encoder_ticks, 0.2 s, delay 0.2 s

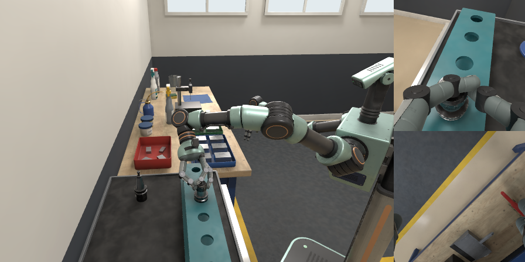R joints 58 0 57 0 -115 -90, 655 -240 843, 0 0 -100, 0 100 0, 126, tips 0 -75 146, 12 74 147, -12 74 147. L joints -43 142 54 -72 109 33, 394 661 1106, -67 45 -59, 54 84 2, 6, tips 0 14 144, 12 13 136, -12 -30 147. Torso joints 567. Camera 14 1132 1594, 57 -69 -44, -77 -64 0
2704,2048,2702,2047,738,1024,126,0,-75,146,12,74,147,-12,74,147,1561,3669,2664,1233,3290,2426,6,0,14,144,12,13,136,-12,-30,147,567

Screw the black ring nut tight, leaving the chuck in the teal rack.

2714,2043,2685,2042,743,1026,126,0,-75,146,12,74,147,-12,74,147,1606,3647,2777,1194,3220,2438,0,0,-12,130,12,13,136,-12,0,138,565
